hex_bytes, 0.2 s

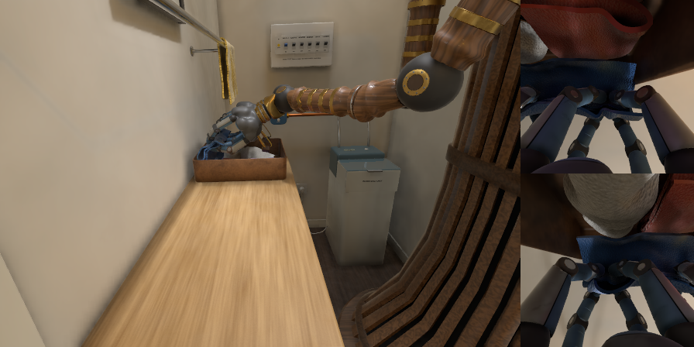R -163 224 1005, -87 49 1, -35 -62 -70, 16, tips 0 -19 176, 17 -1 176, -1 16 176, -17 2 176. L -166 224 867, -87 48 1, 33 62 -71, 16, tips 0 18 177, 16 2 176, -2 -17 177, -16 -3 177. Base. Camera 1202, -1 36 93, 100 3 0

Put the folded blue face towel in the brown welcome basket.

8257CD7F683A84480CFEB80080080080080080080080080080080080084982D7F57C483C800FEE800800800800800800800800800800800800800800800
